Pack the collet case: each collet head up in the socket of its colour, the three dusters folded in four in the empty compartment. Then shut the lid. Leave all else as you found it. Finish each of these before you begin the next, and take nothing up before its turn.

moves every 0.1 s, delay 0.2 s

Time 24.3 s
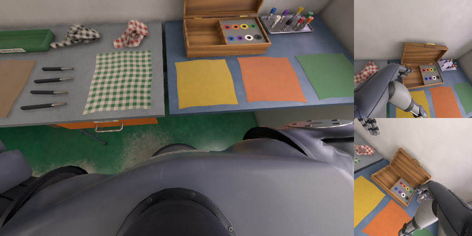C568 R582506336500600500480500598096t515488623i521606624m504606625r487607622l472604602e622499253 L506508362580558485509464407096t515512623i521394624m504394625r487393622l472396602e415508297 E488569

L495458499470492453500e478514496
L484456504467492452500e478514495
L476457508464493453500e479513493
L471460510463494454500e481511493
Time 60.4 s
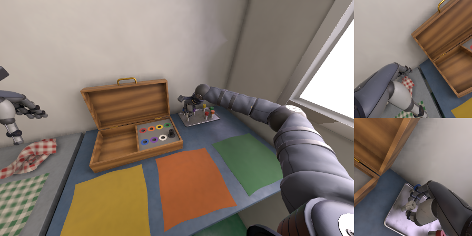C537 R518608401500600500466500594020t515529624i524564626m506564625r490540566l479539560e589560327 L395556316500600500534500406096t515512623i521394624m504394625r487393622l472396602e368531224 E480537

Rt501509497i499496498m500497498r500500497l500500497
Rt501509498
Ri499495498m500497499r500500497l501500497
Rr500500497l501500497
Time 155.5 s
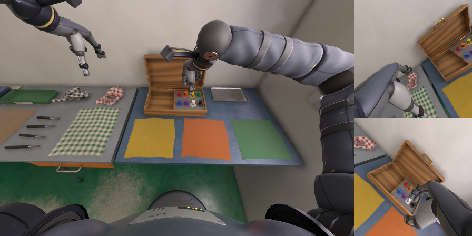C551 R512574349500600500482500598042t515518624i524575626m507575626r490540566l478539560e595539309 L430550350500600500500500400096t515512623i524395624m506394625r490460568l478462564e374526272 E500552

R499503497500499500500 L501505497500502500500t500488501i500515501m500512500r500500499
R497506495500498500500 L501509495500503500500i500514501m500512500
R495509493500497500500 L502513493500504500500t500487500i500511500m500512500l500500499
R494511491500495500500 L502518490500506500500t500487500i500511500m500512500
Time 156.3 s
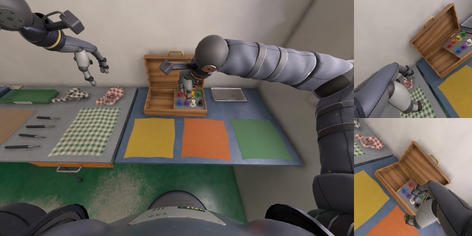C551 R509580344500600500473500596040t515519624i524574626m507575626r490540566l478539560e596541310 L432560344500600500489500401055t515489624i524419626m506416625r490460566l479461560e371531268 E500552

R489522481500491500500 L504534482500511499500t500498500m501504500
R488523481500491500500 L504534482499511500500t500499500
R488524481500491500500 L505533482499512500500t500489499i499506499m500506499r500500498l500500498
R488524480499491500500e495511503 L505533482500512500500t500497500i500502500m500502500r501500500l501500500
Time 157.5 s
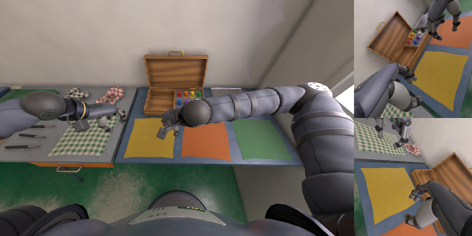C551 R494610320500600500437500577040t515519624i524574626m507575626r490540566l478539560e590558313 L437604321500600500441500419039t515481624i524426626m506426625r490460566l478461560e363550249 E500552

R493529488500499500500e491518501 L503531488500506500500
R495529490e492517500 L503534488
R497529492e495519498 L503536489
R498528494 L503535492
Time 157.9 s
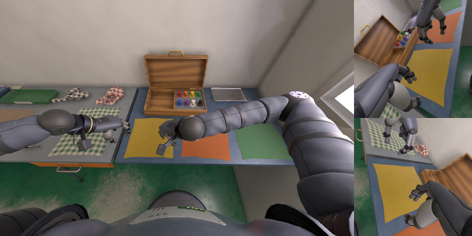C551 R490624314500600500432500574040t515519624i524574626m507575626r490540566l478539560e586568313 L439619315500600500431500428040t515481624i524426626m506426625r490460566l478461560e362553248 E500552

R499524496 L502532494
R499521497 L501528495
R499517498 L501522496
R500513497 L501518497
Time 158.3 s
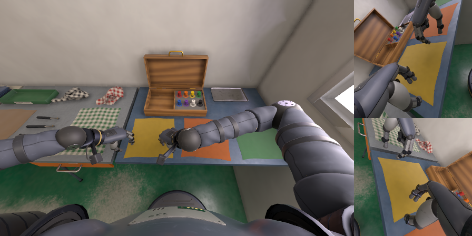C551 R490635312500600500433500574040t515519624i524574626m507575626r490540566l478539560e585576311 L440633312500600500431500428040t515481624i524426626m506426625r490460566l478461560e363554251 E500552

R500509498 L501513498
R500507499 L501508498
L500504499
L500501500
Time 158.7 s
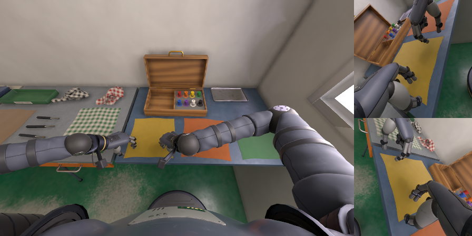C551 R489639311500600500433500574040t515519624i524574626m507575626r490540566l478539560e585579310 L440639311500600500431500428040t515481624i524426626m506426625r490460566l478461560e363556254 E500552

hold
hold
R500501500 L500501500
R500503500 L500503500
R500506500 L500506500
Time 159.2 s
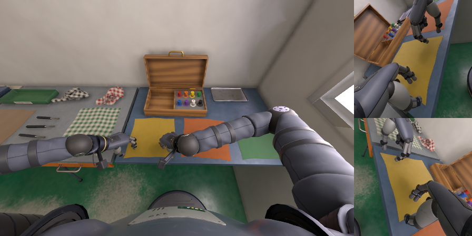C551 R489640311500600500433500574040t515519624i524574626m507575626r490540566l478539560e585579310 L440640311500600500431500428040t515481624i524426626m506426625r490460566l478461560e363556254 E500552

R500507500 L500507500
R500508500e499501500 L500507500
R500509500 L500508500
R500508500 L500508500
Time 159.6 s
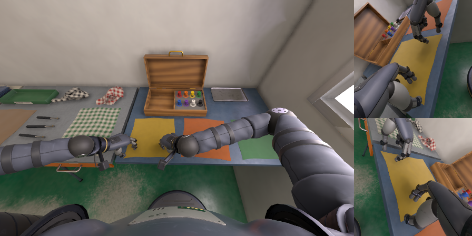C551 R489643311500600500432500574040t515519624i524574626m507575626r490540566l478539560e585580310 L440643311500600500431500428040t515481624i524426626m506426625r490460566l478461560e364557255 E500552

R500507500 L500507500
R500505500 L500505500
R501504500 L500504500
hold
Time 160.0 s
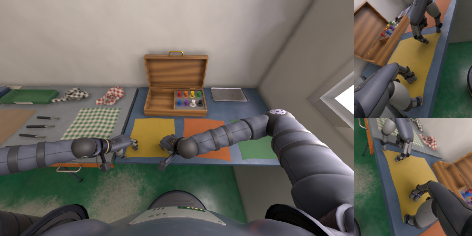C551 R489645311500600500432500574040t515519624i524574626m507574625r490540566l478539560e584582310 L440645311500600501431500428039t515481624i524426625m506426625r490460566l478461560e364557257 E500552

R501504500 L499504499499500500500
Rm499500500 Lt500499500
hold
Rt500504500i500495500m500495500 Lt501496500i501503500m500503500
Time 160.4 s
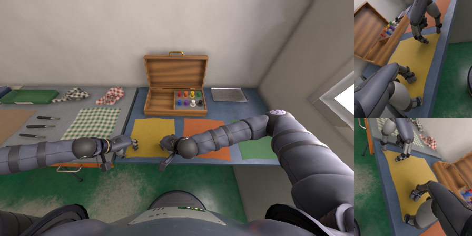C551 R489645311500600500432499574040t515519624i524574626m507574625r490540566l478539560e584582310 L440645311500600501431500428040t515481624i523427625m506426625r490460566l478461560e364558257 E500552

R501503500t500505500i500494500 L499503500t501495500i500504500m500504500
Ri500494500m500495500 L499502500i500505500
Rt501505500i500494500m500495500 Lt500496500i500505500m500504500
R501503500t500505500i500493500m500495500 Lt500497500i500505500m500504500
Ri499493499m500495500 Lt500497501i500506500m500504501
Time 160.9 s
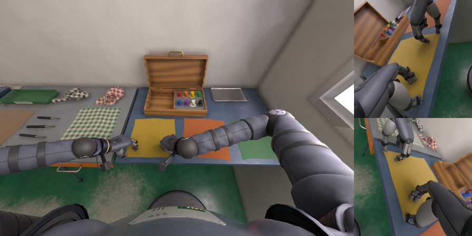C551 R489645311499600500432499574032t515523624i524570626m506569625r490540566l478539560e584582310 L440645311500600500431500428033t515477624i524428626m506430625r490460566l478461560e364557257 E500552

Rt500505500i499491499m500495500 Lt500497500i499506499m500504500
Rt500505500i499496499m500495500 Lt500496500i499507499m500505500
Rm500495500 Lt500494500i499507500m500505500
Rt500505500m500494500 Li500505500m500505500
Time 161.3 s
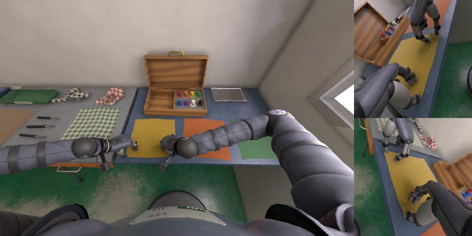C551 R489645311499600500432499574021t515528624i524565626m506563626r490540566l478539560e584582310 L440645311500600500431500428026t515475625i524432626m506435625r490460566l478461560e364557257 E500552

Rt500505500m500494500 Lt500495500i500506500m500505500
Rt500505500m500494500 Lt500495500i500507499m500505500
Rt500505500m500494500 Lt500495500i499507500m500505500
Rt500505500m500494499 Lt500495500i499508499m500505500
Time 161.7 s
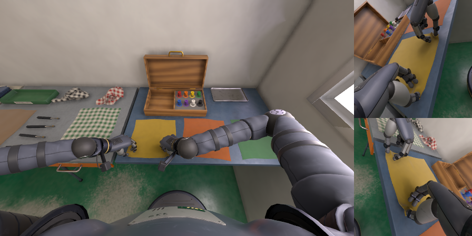C551 R489645311499600500432499574012t515533625i524563625m507557626r490540566l478539560e584582310 L440645311500600500431500428015t515469625i524437626m506441625r490460566l478461560e364557257 E500552

Rt500505500m500499499 Lt500494500i499502499m500505500
R502503500t500505500 Lt500494500m500505500
Rt500505500 Lt500494500m500505500
Rt500506500 Lt500494500m500506500
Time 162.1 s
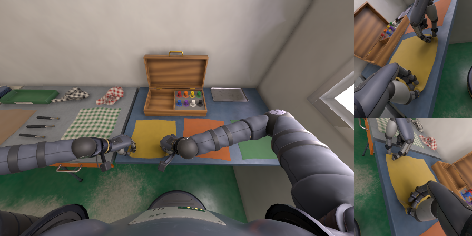C551 R489645311499600500432499574005t515538625i524563625m507553626r490540566l478539560e584582310 L441645311501600500431501428005t515464625i524440626m506446625r490460566l478461560e364557257 E500552

Rt500506500 Lt500492499m500501499
Rt500506499 Lt501490497i500503499m499504497r500500499
Rt501512495i499494498m499493497r500501499l501501499 Lt502476491i499510497m499511494r500500497l501499498
Rt503526488i498486496m498485493r500500497l501501497 Lt504466483i497516494m498518490
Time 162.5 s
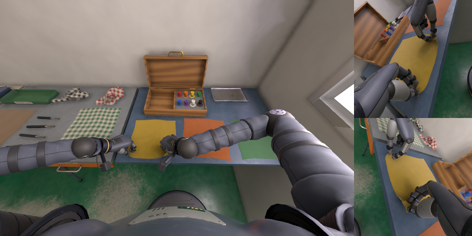C551 R489645311500600500432500574002t515543626i524563625m507557626r490540566l478539560e584582310 L440645311500600500431500428002t515461626i524440625m507448627r490460566l478461560e364557257 E500552

Rt505537480i497481493m498479489 Lt504463480i497515494m498520489r500500497l501500497
Rt504535481r500500497 Lr500500497l501500497
Rm500481490r500500497l501500498
Rt504533482l501500498 Lr500500497l500500498
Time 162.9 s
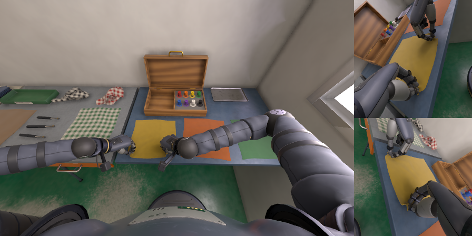C551 R489645311500600500432500574000t516546624i523557624m505555625r490540564l479540557e584582310 L440645311500600500431500428000t516459625i523446624m507448626r490460563l479460558e364557257 E500552

Rr500500497l500500498 Lm499519489r500500497l500500498
Rl500500498 Ll500500498
Rr500501497l500500498 Lr500499497l500499498
Rl500501498 Ll500499498
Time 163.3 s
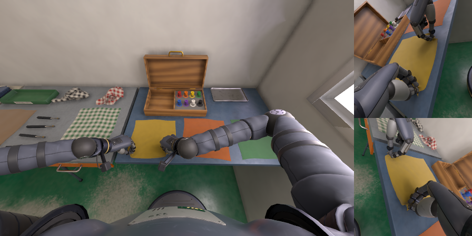C551 R489645311500600500432499574000t516547624i523558624m505555626r490540560l479540555e584582310 L440645311500600500431500428000t516458625i523446624m506448626r490460559l479460554e364557257 E500552

Rr500501498l500501498
Rr500501498 Lr500499499l500499499
Rl500501498 Ll500499499
Rr500501499 Lr500499499
Rr500501499 Lr499499499
Rr499502499
Lr499499499
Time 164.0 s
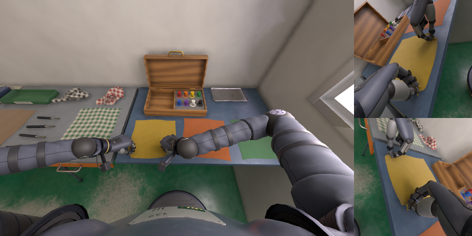C551 R489645311500600500432499574000t516547624i523558624m505555626r490543556l478542551e584582310 L440645311500600500431500428000t516458625i523446624m506448626r489458556l478458551e364557257 E500552

hold
R501500500 L499501500r500499500
R501498501 L499498500
R500494501 L499495501
R500491501 L500492501
R500490501 L500490500
R500489501 L500489500
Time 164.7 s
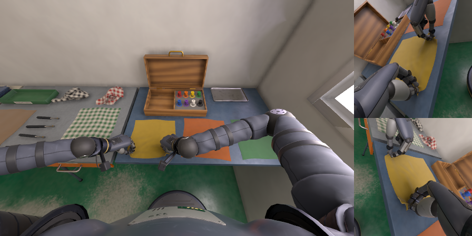C551 R489644311500600500433500574000t516547624i523558624m505555626r489543556l478542551e585581310 L440644311500600500431500428000t516458625i523446624m506448626r490457556l478458551e364557256 E500552

R500490501 L500490501
R500492501 L500492501
R500494500 L500494501
R500496500 L500496500
